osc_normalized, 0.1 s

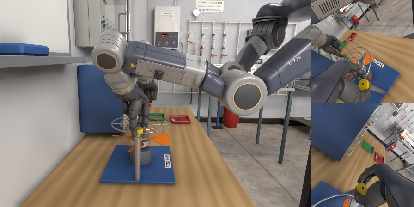R 577 -113 163, 0 0 -100, -5 -100 0, 24, tips 16 27 124, 24 65 125, 6 67 125, -10 43 56, -22 42 51. L 573 123 163, 1 0 -100, 33 95 0, 25, tips 16 -26 124, 24 -66 126, 6 -67 125, -10 -43 56, -22 -42 51. Base. Camera 521 693 359, 1 -98 -21, -100 -1 2

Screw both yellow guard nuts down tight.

[-0.003, 0.002, 0.001, -0.001, 0.001, 0.342, 0.34, -0.002, -0.011, 0.000, 0.000, 0.009, 0.000, 0.000, 0.000, 0.000, 0.000, 0.003, 0.008, -0.002, -0.002, 0.011, -0.002, -0.004, 0.003, -0.001, -0.004, 0.344, 0.33, -0.001, 0.006, 0.000, -0.001, -0.008, 0.000, 0.000, -0.007, 0.000, 0.000, 0.003, 0.012, 0.000, 0.000, 0.000, 0.001, 0.000, -0.001]
